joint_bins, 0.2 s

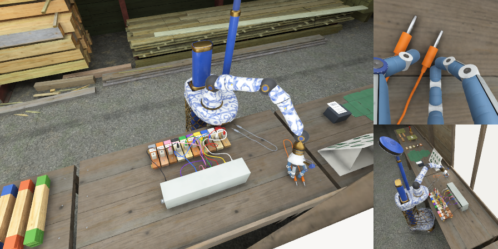R joints -42 66 -23 65 -6 33 155, 690 260 21, 47 -16 -87, -39 -92 -4, 17, tips 0 -34 146, 7 4 148, -7 4 147. Torso joints 578. Base. Camera 962 -458 1092, -61 18 -77, 31 95 -3

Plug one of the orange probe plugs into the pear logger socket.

130 133 129 124 128 128 127 18 128 130 128 128 128 128 128 128 128 128 128 128 128
